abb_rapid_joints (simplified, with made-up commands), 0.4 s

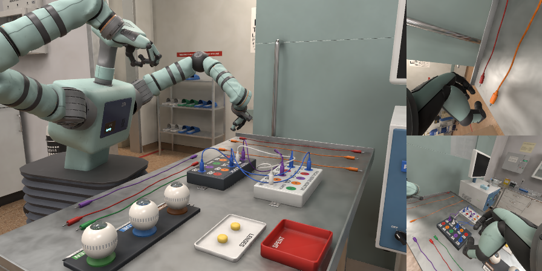R joints 112 113 -47 124 -83 88 -145, 381 -240 1191, 0 50 -87, 100 -1 0, 10, tips 14 23 90, 15 56 91, 5 36 63. L joints 129 59 -128 93 139 -120 148, 512 338 916, -47 15 -87, -31 -95 1, 11, tips 15 -23 91, 15 -56 92, 5 -37 62. Torso joints 156. Base. Camera 767 -1026 1194, -28 94 -21, 96 28 0
T_ROB_R: MoveAbsJ [111.7,113.0,-47.1,123.6,-83.1,88.5,-144.8], v10, fine, tool0;
T_ROB_R: g_MoveTo 10.2;
T_ROB_R: Set_thumb [14.1,23.2,90.3];
T_ROB_R: Set_index [14.7,55.6,91.4];
T_ROB_R: Set_middle [5.2,36.4,62.8];
T_ROB_L: MoveAbsJ [128.5,58.9,-127.8,93.1,138.7,-120.2,148.2], v10, fine, tool0;
T_ROB_L: g_MoveTo 10.6;
T_ROB_L: Set_thumb [14.6,-23.2,90.5];
T_ROB_L: Set_index [14.9,-55.9,91.8];
T_ROB_L: Set_middle [5.4,-36.9,61.9];
Set_torso [155.6];
Set_base [0.0,0.0,0.0];

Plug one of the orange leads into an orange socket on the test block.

T_ROB_R: MoveAbsJ [111.7,113.0,-47.1,123.7,-83.1,88.5,-144.8], v10, fine, tool0;
T_ROB_R: g_MoveTo 10.1;
T_ROB_R: Set_thumb [14.0,23.2,90.3];
T_ROB_R: Set_index [14.5,55.7,91.7];
T_ROB_R: Set_middle [5.4,36.5,62.5];
T_ROB_L: MoveAbsJ [126.7,58.4,-128.2,91.9,138.5,-119.5,147.9], v40, fine, tool0;
T_ROB_L: g_MoveTo 10.9;
T_ROB_L: Set_thumb [15.2,-22.9,90.8];
T_ROB_L: Set_index [14.9,-55.8,91.3];
T_ROB_L: Set_middle [5.4,-36.8,61.4];
Set_base [-0.1,0.0,0.0];
